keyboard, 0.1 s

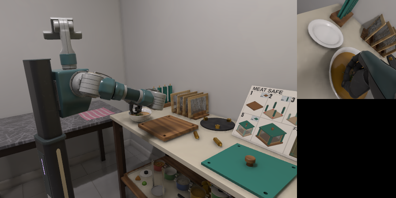R -111 434 1291, 0 100 0, 81 0 59, 0, tips 18 40 106, 20 52 108, 7 44 65, -10 41 58, -22 41 52. Base. Camera 476, -1 24 97, 100 5 0

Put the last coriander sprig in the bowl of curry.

> r1 thumb 0 -3 1 index 0 1 1
